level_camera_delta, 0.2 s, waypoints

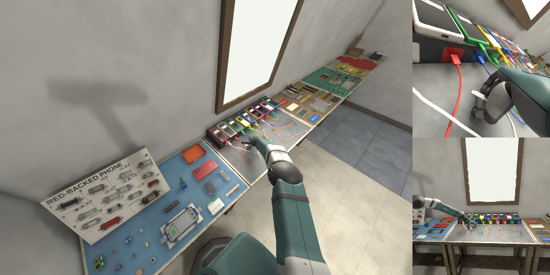R 313 829 612, -11 99 4, 32 0 95, 9, tips 17 30 106, 18 64 108, 6 43 74. Base. Head 52 50. Camera 825, 0 77 64, 100 0 0

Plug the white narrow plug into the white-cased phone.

R501500501498488492501t500500500i500500500m500500500 B500500500
